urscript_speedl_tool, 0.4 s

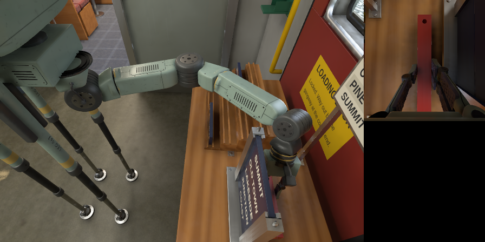R 248 622 223, -4 94 -34, -99 0 10, 29. Base. Camera 652, -3 77 64, 100 4 0

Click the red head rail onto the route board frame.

speedl(in_tool([0.054, -0.007, -0.157, 0.00, 0.00, 0.00]), a=5)
rq_move(255)
set_base([0.000, 0.000, 0.000])
